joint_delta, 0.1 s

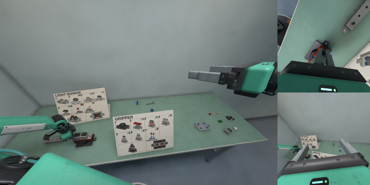R joints 69 38 -21 142 -108 86 45, 436 -102 1507, 64 70 -32, 71 -69 -11, 110. L joints 25 95 -73 110 -105 43 160, 313 576 936, 1 0 -100, 67 74 0, 13. Torso joints 836. Base. Head 15 40. Camera 136 24 1638, 74 20 -64, 26 -96 0

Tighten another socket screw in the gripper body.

L494497509496503504314487 B500500500
